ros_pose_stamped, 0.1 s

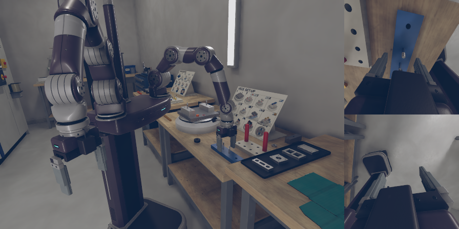R 270 -480 254, 0 0 -100, 0 -100 0, 94. L 444 201 47, -1 1 -100, -61 -79 0, 74. Base. Camera 685 -720 537, -50 81 -30, 86 50 -6
right_pose: {position: {x: 0.2698, y: -0.4799, z: 0.2542}, orientation: {x: -1.000, y: 0.000, z: 0.001, w: 0.001}}
right_gripper: {position: 0.0940}
left_pose: {position: {x: 0.4445, y: 0.2012, z: 0.0468}, orientation: {x: -0.947, y: 0.322, z: 0.003, w: 0.002}}
left_gripper: {position: 0.0739}
base: {forward: 0.0000, left: 0.0000, turn_left: 0.000}

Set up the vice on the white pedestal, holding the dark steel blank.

right_pose: {position: {x: 0.2697, y: -0.4800, z: 0.2541}, orientation: {x: -1.000, y: 0.000, z: 0.000, w: 0.001}}
left_pose: {position: {x: 0.4442, y: 0.2005, z: 0.0281}, orientation: {x: -0.947, y: 0.322, z: 0.001, w: 0.002}}
